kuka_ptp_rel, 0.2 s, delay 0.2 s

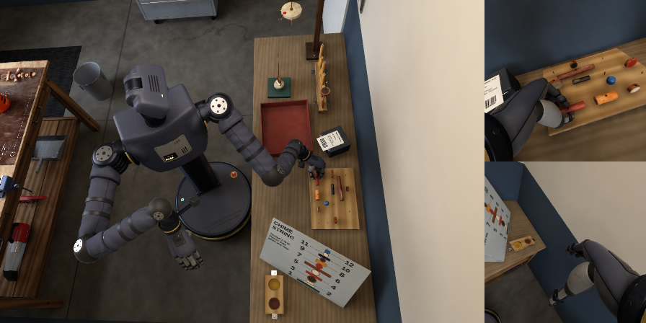R joints 93 31 -67 116 -115 105 -104, 496 -75 1263, 0 0 -100, 100 0 0, 96, tips 15 -12 123, 21 106 124, 4 106 125, -13 107 122, -28 104 102. L joints 67 11 142 97 -5 -66 -83, 345 542 809, 39 -17 -90, -40 -92 0, 5, tips 17 -31 125, 16 -59 126, 6 -43 74, -10 -40 66, -22 -39 59. Torso joints 822. Camera 783 125 2424, -39 7 -92, 43 90 -12

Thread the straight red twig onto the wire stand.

L: GRIP(0.0)
L: SET_thumb({thumb_x 0.9, thumb_y -6.6, thumb_z -2.2})
L: SET_index({index_x 0.8, index_y 6.7, index_z -2.5})
L: SET_middle({middle_x 0.0, middle_y 0.0, middle_z -2.0})
L: SET_ring({ring_x 0.0, ring_y -0.5, ring_z -2.6})
L: SET_little({little_x 0.8, little_y -1.1, little_z -2.0})
